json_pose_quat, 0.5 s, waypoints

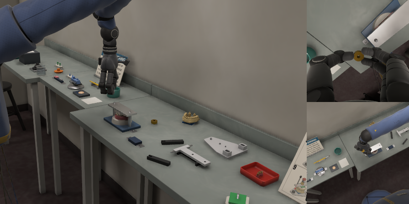R 623 24 924, 1 0 -100, -69 -72 0, 17, tips 0 -21 157, 15 18 160, -15 19 159. Camera -22 -1300 1413, 52 78 -34, 84 -54 4
{"arm": {"position": [0.623, 0.024, 0.924], "rotation": [0.001, -0.928, 0.371, -0.003], "gripper": 0.017, "thumb": [0.000, -0.021, 0.157], "index": [0.015, 0.018, 0.160], "middle": [-0.015, 0.019, 0.159]}}

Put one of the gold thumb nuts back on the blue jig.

{"arm": {"position": [0.617, -0.007, 0.929], "rotation": [-0.001, -0.996, -0.092, -0.003], "gripper": 0.003, "thumb": [0.000, -0.016, 0.155], "index": [0.015, 0.013, 0.158], "middle": [-0.015, 0.015, 0.157]}}
